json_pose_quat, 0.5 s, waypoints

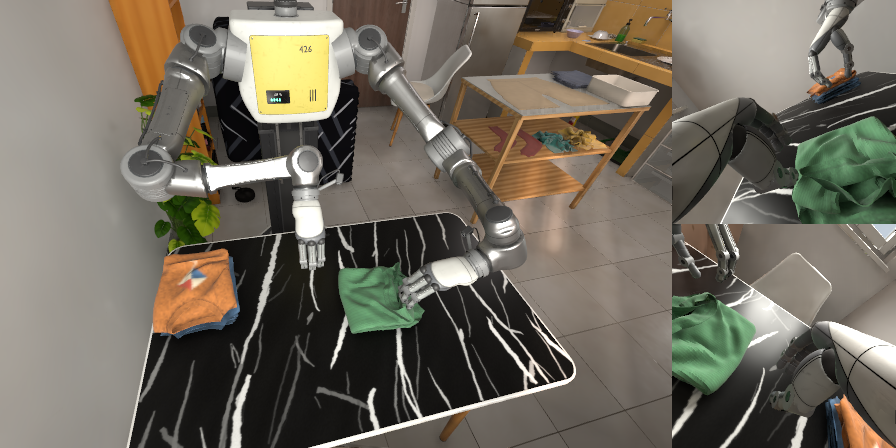R 565 -15 862, 0 0 -100, 99 -11 0, 34, tips 14 26 134, 25 76 135, 6 76 135, -12 77 131. L 713 191 840, -6 -46 -89, -19 88 -44, 35, tips 14 -25 134, 25 -76 135, 6 -76 135, -11 -77 132. Base. Camera 1094 -112 1461, -71 20 -67, 23 97 4
{"right": {"position": [0.565, -0.015, 0.862], "rotation": [0.001, -0.745, -0.667, 0.000], "gripper": 0.034, "thumb": [0.014, 0.026, 0.134], "index": [0.025, 0.076, 0.135], "middle": [0.006, 0.076, 0.135], "ring": [-0.012, 0.077, 0.131]}, "left": {"position": [0.713, 0.191, 0.840], "rotation": [0.053, 0.083, -0.968, 0.231], "gripper": 0.035, "thumb": [0.014, -0.025, 0.134], "index": [0.025, -0.076, 0.135], "middle": [0.006, -0.076, 0.135], "ring": [-0.011, -0.077, 0.132]}, "base": [0.000, 0.000, 0.000]}

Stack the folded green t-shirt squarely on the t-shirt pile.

{"right": {"position": [0.572, 0.024, 0.847], "rotation": [-0.002, -0.905, -0.426, 0.001], "gripper": 0.036, "thumb": [0.014, 0.025, 0.134], "middle": [0.006, 0.077, 0.135]}, "left": {"position": [0.711, 0.121, 0.846], "rotation": [0.009, -0.043, -0.993, 0.108], "gripper": 0.036, "thumb": [0.014, -0.024, 0.134], "index": [0.025, -0.077, 0.135], "middle": [0.006, -0.077, 0.135]}}
